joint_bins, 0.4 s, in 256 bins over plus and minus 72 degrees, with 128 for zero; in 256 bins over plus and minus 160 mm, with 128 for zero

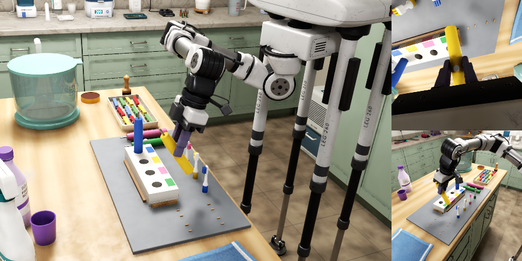R joints 38 111 -80 105 -85 92 -94, 745 130 165, 30 -8 -95, 30 95 1, 25. Torso joints 576. Camera 1312 873 692, -57 -68 -45, -78 62 6

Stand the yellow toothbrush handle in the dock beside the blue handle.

152 126 132 157 97 124 135 2 127
